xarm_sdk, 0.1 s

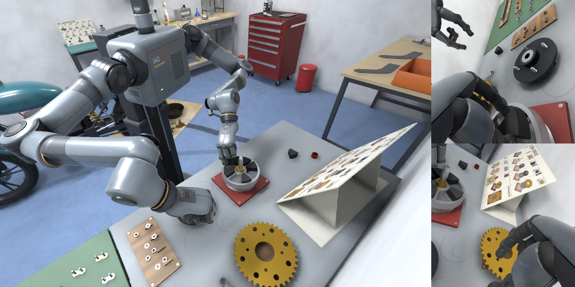R 500 -420 190, 0 0 -100, 77 64 1, 20, tips 17 21 124, 26 72 125, 6 44 75, -13 40 66. L 449 -133 120, 26 -4 -97, -18 98 -8, 12, tips 16 -26 123, 25 -67 125, 6 -44 66, -13 -41 59. Base. Camera 688 -622 668, -39 65 -66, 88 47 -6
right.set_servo_cartesian([499.9, -420.3, 189.6, 179.7, 0.0, 130.1])
right.set_gripper_position(181)
right.move_thumb(16.7, 21.0, 123.7)
right.move_index(25.8, 72.0, 125.4)
right.move_middle(5.6, 43.9, 74.7)
right.move_ring(-13.1, 40.3, 66.3)
left.set_servo_cartesian([449.4, -133.0, 119.6, -175.1, 14.1, -168.6])
left.set_gripper_position(110)
left.move_thumb(16.5, -26.4, 123.2)
left.move_index(25.3, -66.6, 124.7)
left.move_middle(5.6, -44.2, 65.9)
left.move_ring(-13.4, -41.5, 58.7)
base.move(0.0, 0.0, 0.0)

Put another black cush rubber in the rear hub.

right.set_servo_cartesian([499.9, -420.1, 189.7, 179.7, 0.0, 130.1])
right.move_thumb(16.8, 21.1, 123.8)
right.move_index(25.4, 72.1, 125.3)
right.move_middle(5.6, 43.9, 74.0)
right.move_ring(-13.2, 40.5, 66.4)
left.set_servo_cartesian([451.0, -132.5, 118.2, -175.1, 13.9, -168.4])
left.set_gripper_position(0)
left.move_thumb(17.7, -33.0, 122.0)
left.move_index(25.3, -60.1, 123.2)
left.move_middle(5.6, -44.2, 65.8)
left.move_ring(-13.2, -41.0, 58.9)
